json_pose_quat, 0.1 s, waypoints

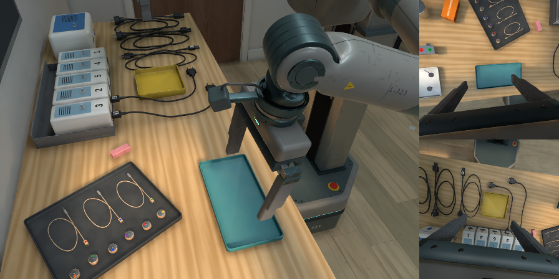R 614 5 244, 0 0 -100, 0 100 0, 128. L 513 610 161, 10 -15 -98, 9 -98 15, 128. Camera 674 958 605, -19 -71 -68, -97 26 0
{"right": {"position": [0.614, 0.005, 0.244], "rotation": [0.001, 0.001, -1.000, 0.001], "gripper": 0.128}, "left": {"position": [0.513, 0.610, 0.161], "rotation": [0.075, 0.995, 0.049, 0.047], "gripper": 0.128}}

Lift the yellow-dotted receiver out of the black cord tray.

{"right": {"position": [0.614, 0.006, 0.243]}, "left": {"position": [0.576, 0.591, 0.133], "rotation": [0.063, 0.995, 0.054, 0.054]}}
